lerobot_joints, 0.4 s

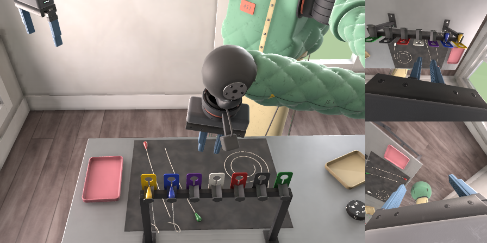R joints 115 47 -102 88 -74 97 -140, 845 -325 403, 0 0 -100, 0 -100 0, 110. L joints 90 40 -71 83 98 -105 75, 877 240 338, -9 -16 -98, 50 -86 9, 22. Torso joints 687. Camera 1308 476 840, -61 -43 -67, -59 81 1
{"right_j1.pos": 114.9, "right_j2.pos": 47.3, "right_j3.pos": -101.6, "right_j4.pos": 88.2, "right_j5.pos": -73.9, "right_j6.pos": 97.0, "right_j7.pos": -139.8, "right_grip.pos": 100, "left_j1.pos": 89.7, "left_j2.pos": 40.2, "left_j3.pos": -71.3, "left_j4.pos": 82.8, "left_j5.pos": 97.8, "left_j6.pos": -105.4, "left_j7.pos": 74.6, "left_grip.pos": 20, "t1.pos": 687.5}

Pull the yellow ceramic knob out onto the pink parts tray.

{"right_j1.pos": 115.2, "right_j2.pos": 47.3, "right_j3.pos": -101.7, "right_j4.pos": 88.2, "right_j5.pos": -73.7, "right_j6.pos": 97.2, "right_j7.pos": -139.8, "right_grip.pos": 100, "left_j1.pos": 93.9, "left_j2.pos": 28.2, "left_j3.pos": -77.7, "left_j4.pos": 61.0, "left_j5.pos": 102.1, "left_j6.pos": -106.9, "left_j7.pos": 71.3, "left_grip.pos": 17, "t1.pos": 684.5}
